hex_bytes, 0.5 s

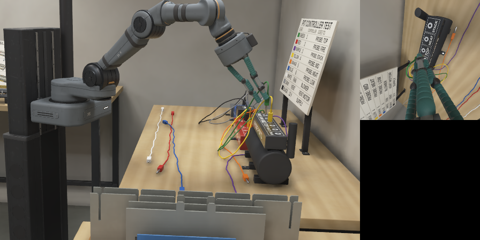R 260 244 1361, 57 82 -3, -50 32 -81, 17. Base. Camera 1347, 1 23 97, 100 -3 0

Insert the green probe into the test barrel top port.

82E7E0944808801806FFF800800800
